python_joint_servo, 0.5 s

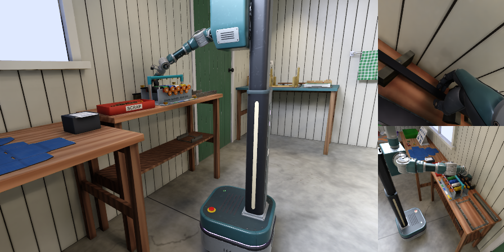R joints 88 32 -122 65 -116 36 -114, 718 -213 890, 0 0 -100, 99 -14 0, 24, tips 15 27 125, 24 66 125, 7 66 125, -10 41 63, -21 39 58. Torso joints 763. Base. Camera -290 1073 1015, 47 -84 -25, -88 -48 -4
arm.servo_j([1.540, 0.560, -2.128, 1.136, -2.029, 0.621, -1.989])
arm.gripper.move(0.024)
arm.move_thumb(0.015, 0.027, 0.125)
arm.move_index(0.024, 0.066, 0.125)
arm.move_middle(0.007, 0.066, 0.125)
arm.move_ring(-0.010, 0.041, 0.063)
arm.move_little(-0.021, 0.039, 0.058)
torso.move(0.763)
base.move(0.000, 0.000, 0.000)

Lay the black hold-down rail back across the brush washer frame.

arm.servo_j([1.539, 0.557, -2.127, 1.137, -2.032, 0.622, -1.984])
arm.move_thumb(0.015, 0.028, 0.124)
arm.move_index(0.024, 0.067, 0.125)
arm.move_ring(-0.010, 0.041, 0.065)
